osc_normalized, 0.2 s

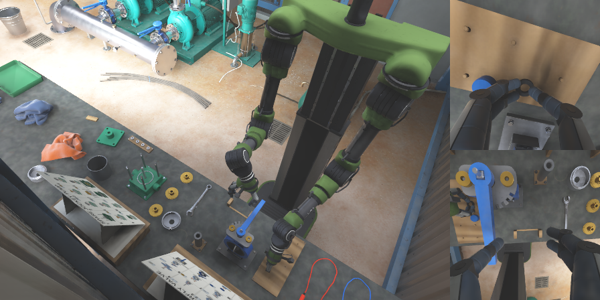R 484 -76 1085, 11 -7 -99, 11 -99 9, 69, tips 0 -44 145, 12 43 146, -12 43 147. L 550 158 830, 0 0 -100, 98 22 0, 13, tips 0 15 145, 12 -15 147, -12 -16 146. Base. Camera 1039 209 2207, -51 -35 -79, -61 79 3

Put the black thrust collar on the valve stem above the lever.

[-0.031, -0.057, -0.029, 0.086, -0.162, 0.112, -0.11, 0.000, 0.000, 0.000, 0.000, 0.000, 0.000, 0.000, 0.000, 0.000, 0.000, 0.000, 0.000, 0.000, 0.000, 0.000, 1.00, 0.000, -0.009, -0.005, 0.000, 0.008, -0.004, 0.000, 0.009, -0.001, 0.000, 0.000, 0.000]
